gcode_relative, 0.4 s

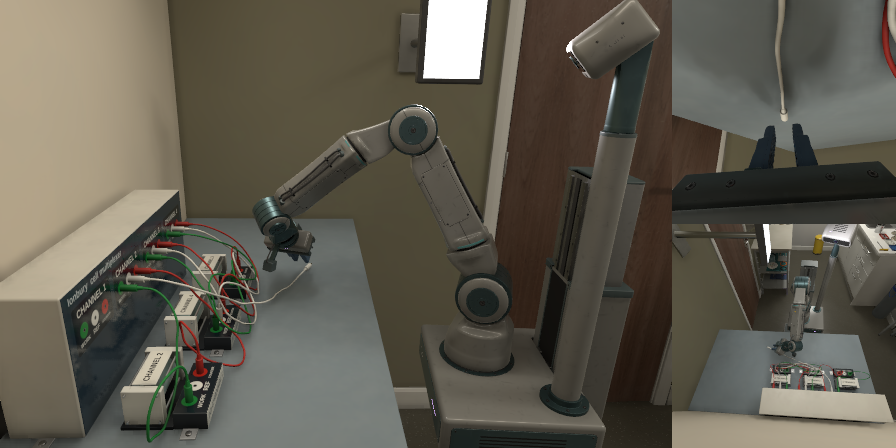R 483 -189 54, -20 -68 -71, 96 -28 -1, 20. Base. Camera 344 945 530, 4 -95 -32, -100 -5 2

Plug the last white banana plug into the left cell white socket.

G91 G1 X-4.0 Y-14.1 Z-12.0
